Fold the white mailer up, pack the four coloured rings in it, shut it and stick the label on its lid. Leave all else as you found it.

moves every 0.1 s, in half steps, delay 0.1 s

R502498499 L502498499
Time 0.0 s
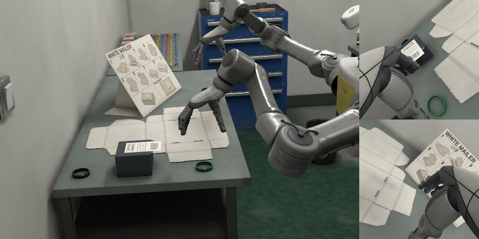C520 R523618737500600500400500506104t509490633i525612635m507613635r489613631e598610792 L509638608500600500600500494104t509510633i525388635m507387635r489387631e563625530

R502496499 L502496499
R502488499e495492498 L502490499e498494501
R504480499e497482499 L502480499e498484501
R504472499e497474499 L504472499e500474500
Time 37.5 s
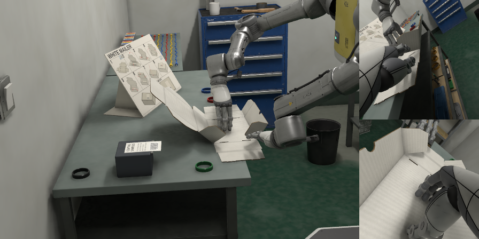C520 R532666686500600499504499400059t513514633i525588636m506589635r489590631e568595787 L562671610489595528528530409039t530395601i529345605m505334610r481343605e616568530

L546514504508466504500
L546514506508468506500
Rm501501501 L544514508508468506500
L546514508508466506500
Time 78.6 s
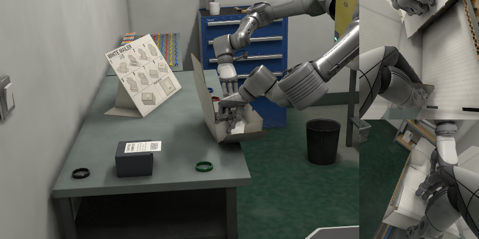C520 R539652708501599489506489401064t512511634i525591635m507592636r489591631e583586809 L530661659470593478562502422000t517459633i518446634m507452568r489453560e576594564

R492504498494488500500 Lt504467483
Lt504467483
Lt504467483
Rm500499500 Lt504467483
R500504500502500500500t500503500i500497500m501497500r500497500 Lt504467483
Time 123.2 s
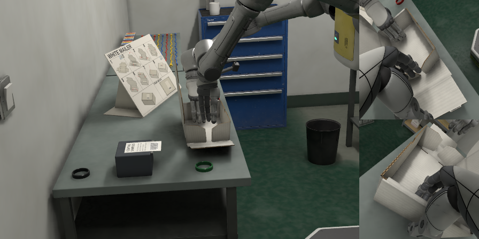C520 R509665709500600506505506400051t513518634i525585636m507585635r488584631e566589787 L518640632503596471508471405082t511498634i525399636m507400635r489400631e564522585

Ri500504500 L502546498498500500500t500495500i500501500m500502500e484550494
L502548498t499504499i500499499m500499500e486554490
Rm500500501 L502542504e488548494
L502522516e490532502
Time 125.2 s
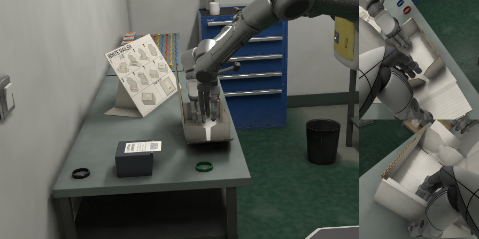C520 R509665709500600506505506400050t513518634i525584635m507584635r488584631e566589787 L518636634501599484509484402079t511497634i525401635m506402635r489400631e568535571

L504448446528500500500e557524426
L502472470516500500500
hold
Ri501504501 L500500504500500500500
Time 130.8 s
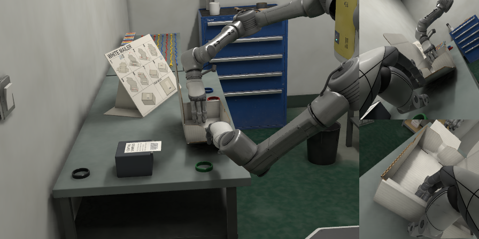C520 R509665708500600506505506400049t513518634i525583635m507583635r488584631e566589787 L520656607483576563519565426023t515469634i525430635m506429635r489429631e601589541

L500528526512500502500
Rm500502500 L500516538510500504500
L500502544510500504500
L502486544506502502500
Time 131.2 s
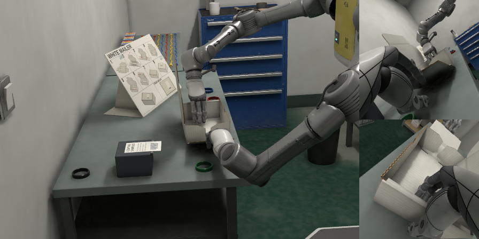C520 R509665708500600506505506400049t513518634i525583636m507583635r488584631e566589787 L520660613482570569517571432022t515469634i525430635m506431634r489429631e600596544

L508478550502506500500
Ri501509501 L508472554502506500500m501495503e486488504
L506474554500506500500i500498501m501494503
Rt501503500i501509501 L506472550500506500500i500499500m501495502
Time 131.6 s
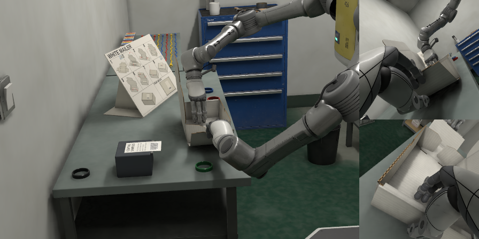C520 R509665709500600506505506400051t513516634i525582636m507584635r488584631e566589787 L520653623483567572514574434024t515469634i525429635m506430636r489429631e599595544

Rt501504500 L508472544
L506482526500502500500
Ri500507500 L502492510
L500496502500502500500
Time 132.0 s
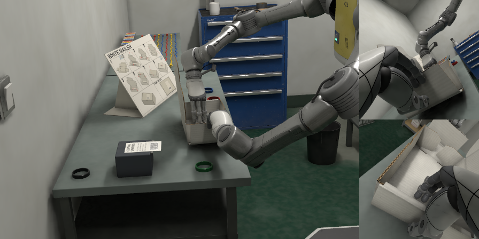C520 R509665709500600506505506400051t513517634i525583636m507585635r488584631e566589787 L521650629485567573513574434024t515469634i525429635m507429636r489429631e598594544

hold
Rt501504500m500500501 L502498502
Ri500507501m500499501 L502496502t500502500i500499500m500497500r500498500
L502476494t499505500i500495500m500492500r500495500
L502452486498500500500t499508500i500492500m500488500r500492500
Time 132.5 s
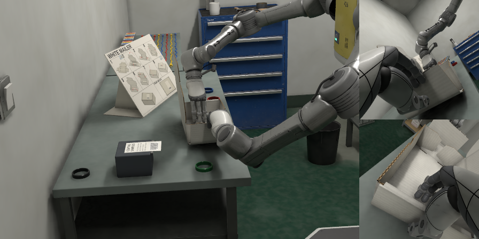C520 R509665709500600506505506400051t513517634i525583635m506585635r488584631e566589787 L521649629485567573513574434025t515470634i525429635m507429636r489428631e598594544

Rt501504499 L502446486488502498500t498510500i500488501m500485500r500490500
Rt501505499i500508500 L498452490476506496500t498511500i500486501r500489500
L496458494468508496500t498511500i500489500m500493500r500489500
Rm500499500 L496466498466508494500t498511500i500490500m500493500r500489500
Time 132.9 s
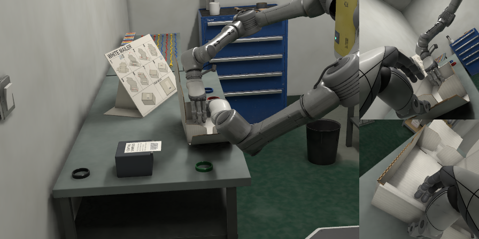C520 R509665709499600506505506400051t513517634i525584635m506585635r488584631e566589787 L521638625488576564512565425053t513482634i525414636m507412635r489415631e597578541

L496470498466508494500
Ri500506501 L496472498468506496500i500496500
Ri500505501m500498501 L498482498480504498500
Rt501506499i500500501m500498500r500497500 L500492500494502498500
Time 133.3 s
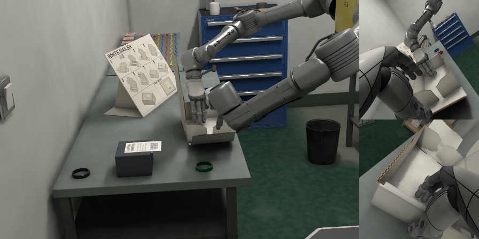C520 R509665709500600506505506400051t513517634i525585635m506585635r488584631e566589787 L521634624494588546511547412068t512491634i525407636m507407635r489406631e593567541

Rt501511499i500495500m500497500r500495500
Rt501515498i500493499m500496499
Rt501512499i500494499m500498499 L500504502498500500500
Rt501509499i500496499m500500499 L502522510492500500500
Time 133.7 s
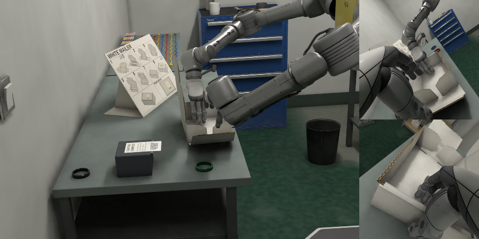C520 R509665709500600506505506400050t513517634i525584635m506582635r488580631e566589787 L520633624495590544510544411069t512491634i525406636m507406635r489406631e592565542

Rt500507499i500497500m500502500 L502544516488500500500
Rt500505500i500499501 L502554518488500498500
Rt500504500m500502501 L500554516488500498500
L502552512
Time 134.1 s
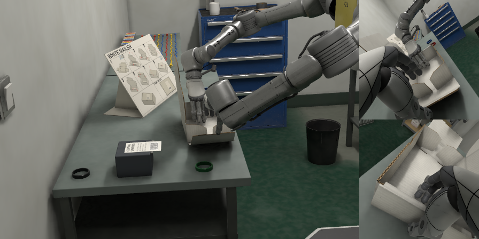C520 R509665709500600506505506400050t513517634i525583635m506583635r488580631e566589787 L520643627496593536511536407069t512491634i525406636m507406635r489406631e588569545

L502552506
Rt500504500i500501500 L502554502
L500550506
Rt500503500 L500540518498500500500
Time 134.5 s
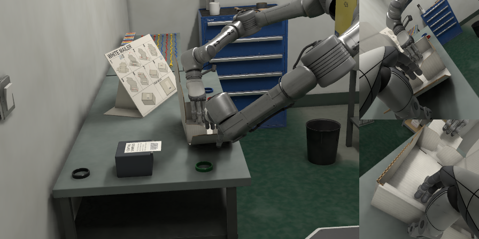C520 R509665709500600506505506400051t513516634i525583635m506583635r488580631e566589787 L520655628496594535511535407069t512491634i525406636m507406635r489406631e586577548

L498528530496500500500
Rt500505499 L498516538494500500500
Rt500506499i500500501 L498506542494500500500
L498500542494500500500
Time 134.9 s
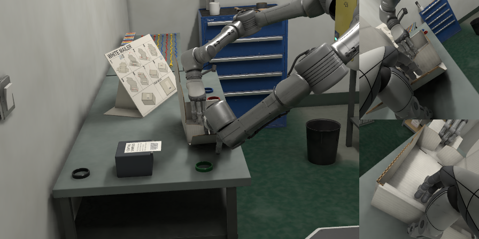C520 R509665709500600506505506400051t513516634i525583635m506583635r488580631e566589787 L520661633497595532511533406069t512491634i525406636m507406635r489406631e583579551

Rt501507499i500499500 L498498540494500500500
Rt500507500 L498496540492500500500
Rt500506500 L500494542492500500500t500496500i500501500m500501500r500502500
L500488534494500500500t500490500i500504500m500503500r500505500
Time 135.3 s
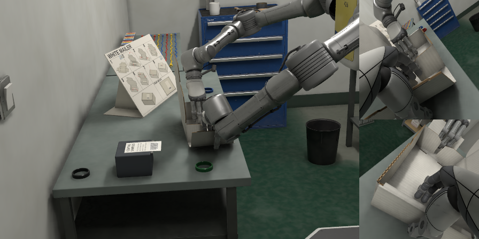C520 R509665709500600506505506400050t513516634i525583635m506583635r488580631e566589787 L519661641497596527511528405069t512492634i525407636m506406635r489406631e578577556

L502484526t501485499i500506500m500505499
L502480524498502500500t500488500i500503500
L502480524t500491500i500499500m501500500
L502480526t500494500i500496500
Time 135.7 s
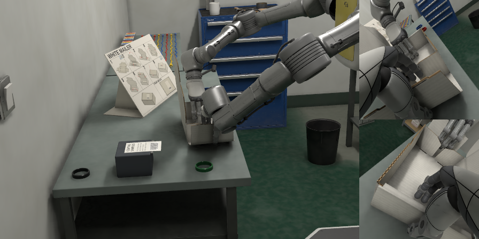C520 R509665708500600507505507400050t513516634i525582635m506583635r488580631e566589787 L518657646497597524511524404064t512492634i525413636m506410635r489411631e574573558

Rt500506499i500501500 L500480528t500495500i500495500m500498501
L500484528t500495500m500498500
L500486526i500496500
Rt501508499i500498500m500499500 L500482522t500498500i500500499m500502500r500503500
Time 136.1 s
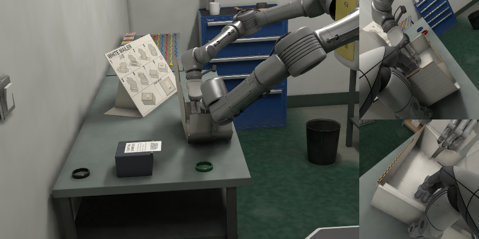C520 R509665709500600506505506400051t513517634i525583635m506584635r488580631e566589787 L518653652497597524511524403065t512490634i524409636m507408635r489411631e572569561

Rt501512499i499496500m500498500 L500484520t500502500i500499500m500499500r500495500
Rt501512499 L500490512t500503500i500499500m500498500r500494500
Rt501512499i499495500
Rt501511499i500496500
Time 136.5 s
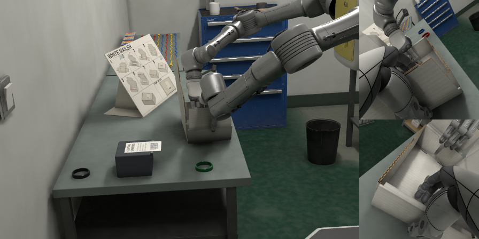C520 R509665709500600506505506400049t513517634i525584635m506582635r488580631e566589788 L518650655497597524511524404068t512492634i525407636m507408635r489408631e571568562

Rt500508499i500497500
Rt500505499i500498500m500501500 L502498502
Rt500504500i500499501 L500494514
Rt500504500i500500501m500502501 L500490528
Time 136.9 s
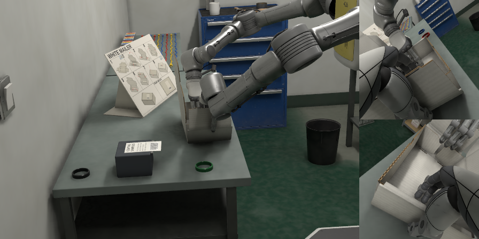C520 R509665709500600506505506400049t513517634i525584635m506582635r488580631e566589787 L518650655497597524511524404071t511493634i525407636m507406635r489406631e570568563

L498490534
L498492532t500498500
Rt500504500m500501500 L500496522
L502498504t501497500
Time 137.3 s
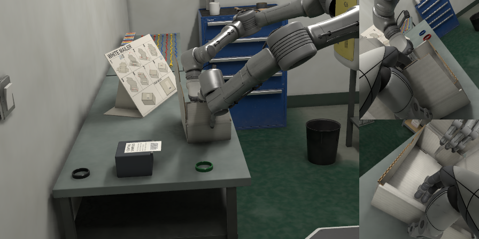C520 R509665709500600506505506400050t513516634i525583635m506583635r488580631e566589787 L517648661497597524511524404071t511494634i525407636m507406635r489406631e568567566

Rt500503500 L504500474
Ri500501500 L506498450t501497500e518496474
L507490438e524486468
L507478438t500498500
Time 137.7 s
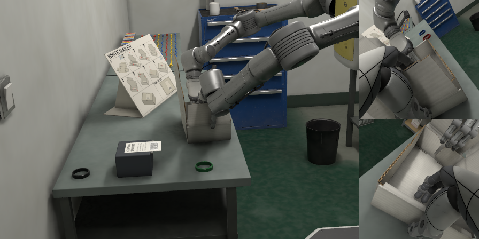C520 R509665709500600506505506400051t513516634i525583635m506583635r488580631e566589787 L518648657497597524511524404069t512492634i525407636m507406635r489406631e570566563

Rt500506499i500500501 L506464442502500500500t500499500
Rt501507499i500499500m500499500 L506450448504500500500t500501500
Rt501508499 L506436454510498500500
Rt501507499 L506432454514498500500
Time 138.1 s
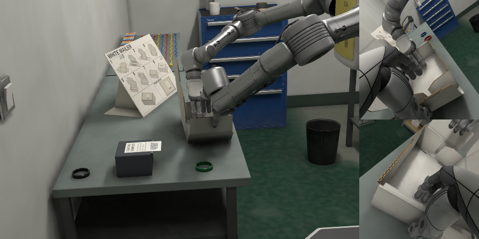C520 R509665709500600506505506400050t513517634i525583635m506583635r488580631e566589787 L519639643496596527511527404068t512491634i525407636m507406635r489406631e580559552

Rt500507499 L509458434520496502500
Rt500507499 L511490414528492504500
L513508402532490504500
L513510406528490504500
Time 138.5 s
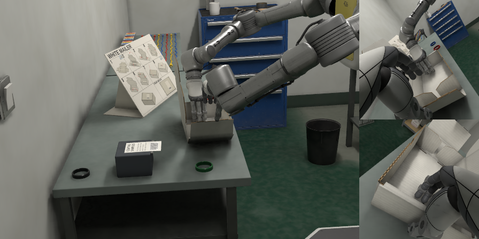C520 R509665709500600506505506400050t513517634i525583635m506583635r488580631e566589787 L521631627493590543514544411069t512492634i525407636m507406635r489406631e594565540

L508508442518492502500
Rt501509499i500498500
Rt501509499
Rt501509499
